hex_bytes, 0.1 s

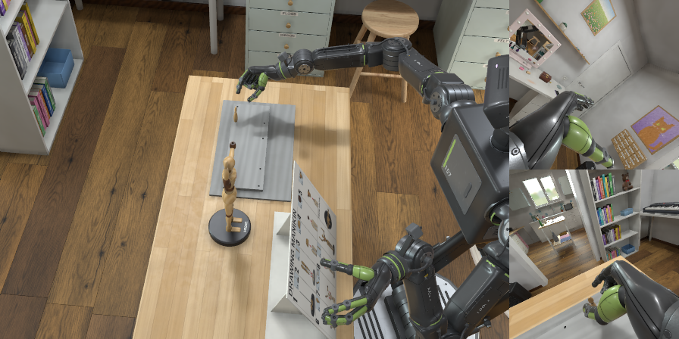R 7 1457 1444, -55 63 -56, -72 -1 70, 22, tips 15 21 124, 15 73 126, 7 44 74, -10 40 66, -21 39 59. L 176 1113 566, -100 -2 3, 2 9 100, 96, tips 15 12 123, 21 -106 124, 4 -106 125, -13 -107 122, -28 -104 102. Base. Camera 1599, 2 79 61, 100 -3 0

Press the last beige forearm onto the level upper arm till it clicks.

75A83C8638017F67FCC69800800800800800800800800800800800800800800800800800800800800800000800800800800800800800800800800800800800800800800800800
